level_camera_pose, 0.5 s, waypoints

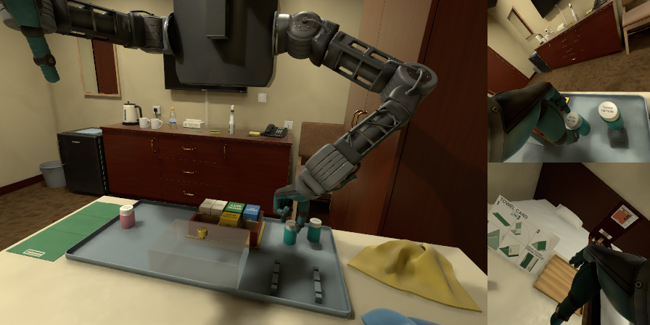R -278 -9 294, 0 100 0, -20 0 -98, 96, tips 15 -12 123, 21 106 124, 4 106 125, -13 107 122. L 138 339 565, -1 100 1, 50 2 -86, 23, tips 15 -21 124, 16 -74 125, 6 -43 74, -10 -40 66. Camera 1204, 1 30 96, 100 -4 0
R430498323500600500480500402096t500500500i500500500m500500500r500500500 L535585391499600501550502414023t500500500i500500500m500500500r500500500

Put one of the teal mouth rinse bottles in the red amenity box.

L534585391499600501550501414015t500493500i500504500
